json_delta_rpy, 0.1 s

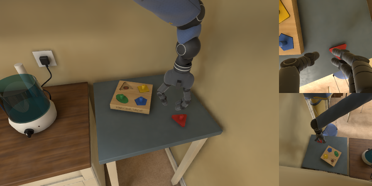R 287 -642 89, 0 -1 -100, -98 20 0, 34, tips 0 -29 177, 15 28 178, -15 28 178. Base. Camera 431 -177 551, 1 -75 -67, -100 -5 5

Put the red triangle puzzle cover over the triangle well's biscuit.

{"arm": {"position": {"x": -14.3, "y": 5.1, "z": -5.7}, "rotation": {"roll": 0.1, "pitch": -0.6, "yaw": 1.8}}}
